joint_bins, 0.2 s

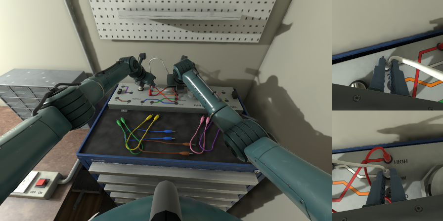R joints 60 -3 -34 51 12 -70 27, 713 -56 1022, 62 4 -78, 6 -100 0, 11. L joints 77 2 -69 21 80 -47 -21, 754 75 1016, 54 -35 -77, -54 -84 0, 10. Torso joints 494. Base. Head 0 43. Camera 109 0 1427, 73 0 -68, 0 -100 0

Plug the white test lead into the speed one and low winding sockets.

128 126 128 121 129 131 127 0 128 133 127 138 125 126 135 0 128 128 128 128 128 128
